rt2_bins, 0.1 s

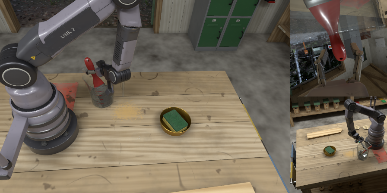R 160 195 168, -58 70 -43, -77 -64 -1, 54. Camera 290 -467 732, 10 66 -75, 99 -9 6

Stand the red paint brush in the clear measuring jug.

0 131 125 131 128 128 128 60
